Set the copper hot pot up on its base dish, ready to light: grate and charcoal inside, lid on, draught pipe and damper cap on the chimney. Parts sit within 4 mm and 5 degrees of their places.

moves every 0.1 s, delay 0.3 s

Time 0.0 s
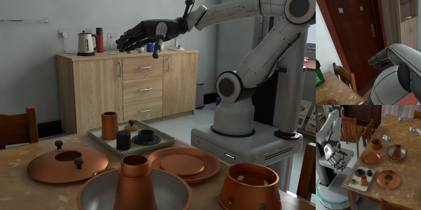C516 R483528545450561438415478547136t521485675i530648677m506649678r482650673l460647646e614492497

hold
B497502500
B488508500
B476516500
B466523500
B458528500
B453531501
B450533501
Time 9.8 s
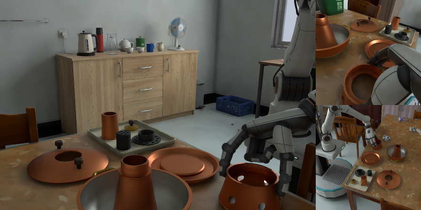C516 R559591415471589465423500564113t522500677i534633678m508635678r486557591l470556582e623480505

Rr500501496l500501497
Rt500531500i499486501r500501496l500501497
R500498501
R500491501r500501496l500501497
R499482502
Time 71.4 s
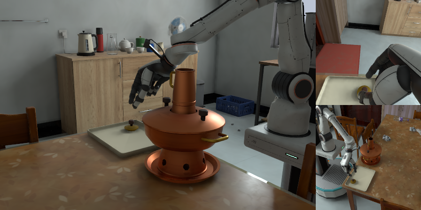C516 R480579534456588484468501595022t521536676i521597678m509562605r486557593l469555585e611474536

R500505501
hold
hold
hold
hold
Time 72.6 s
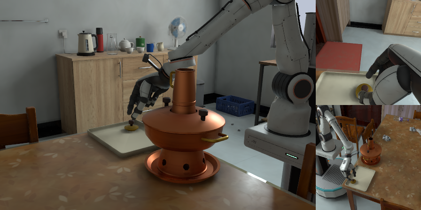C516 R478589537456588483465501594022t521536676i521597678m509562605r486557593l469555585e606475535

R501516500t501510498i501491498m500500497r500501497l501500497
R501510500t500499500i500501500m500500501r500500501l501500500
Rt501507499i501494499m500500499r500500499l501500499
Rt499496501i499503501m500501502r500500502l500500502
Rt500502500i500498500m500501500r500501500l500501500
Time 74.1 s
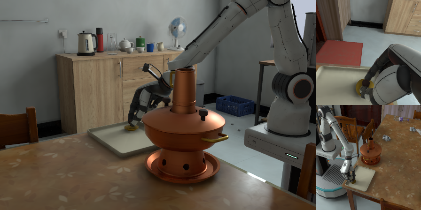C516 R478597537456588483465501594004t522549675i522586677m509561602r486557591l470556582e601477534

Rt502524491m500500495r500500496l501501496
Rt502525491i504476491m500500496r500501496l501501497
Rm500500496r500501496l500501497
Rm500500496r500501496l500501497
Rm500500496r499501496l500501497
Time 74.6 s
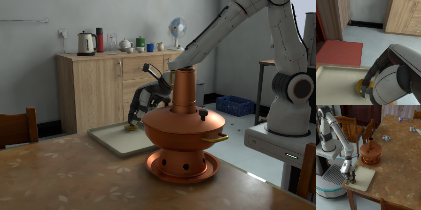C516 R478597537456588483465501594003t522550675i522586676m510562598r486558587l470557578e601477534

Rm500500496r499501496l500501497
Rm500501496l500501497
Rr500502498
Rm499502498r500502498
hold
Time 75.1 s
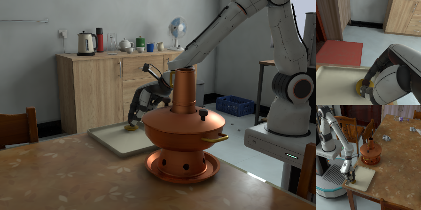C516 R478597537456588483465501594003t522550675i523586677m510562591r486559581l469559574e601477534

R501492500
R501482500
R502469497
R504460493
R509455486
R512453479
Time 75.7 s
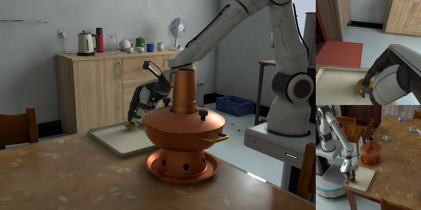C516 R478591536456588483465501594004t522550675i523586677m509564589r486560580l469559572e606475535

R515454474
R517457471
R517459468
R518462467
R519462465499499500500
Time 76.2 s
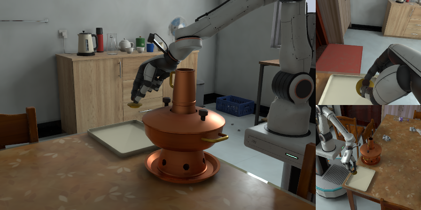C516 R483569528456588483465500594004t522550675i523586677m509564589r486560580l469559572e618473537

R520463464
R520465463
R520466462
R520468462
R521468461
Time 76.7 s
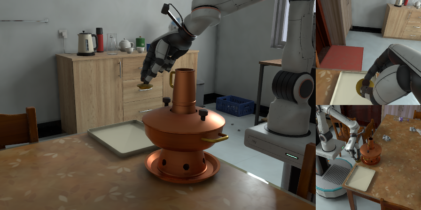C516 R494548509455588483465500594004t522550675i523586677m509564589r486560580l469559572e628472539

R522470460t504525491
R522471459
R522474458
R522476458
R522480459
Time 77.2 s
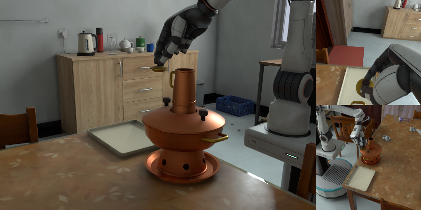C516 R506530488455588483465500594004t522550675i523586677m509564589r486560580l469559572e628472538

R522486459
R518497466
R513507476
R507511488
R502510496
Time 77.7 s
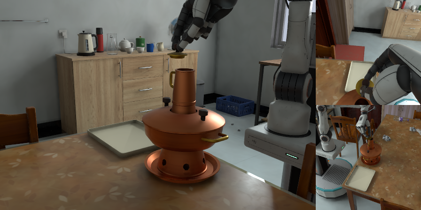C516 R520518463456588483465500594004t522550675i523586677m509564589r486560580l469559572e622473529

R500505501
hold
hold
hold
hold
